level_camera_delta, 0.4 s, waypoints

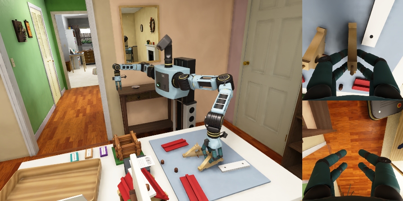R -360 514 1752, 0 100 0, 23 0 -97, 26, tips 18 -21 131, 19 21 131, -19 22 131, -19 -21 131. L 275 613 739, -1 100 0, 42 0 -91, 11, tips 18 13 130, 19 -14 131, -19 -13 131, -19 14 130. Base. Camera 674, -2 36 93, 100 5 0

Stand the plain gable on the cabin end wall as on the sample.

R500500500500500500500t500501500i500500500m500499500r500500500 L371411536500503500489t500471482i500543466m500543465r500458468 B500500500
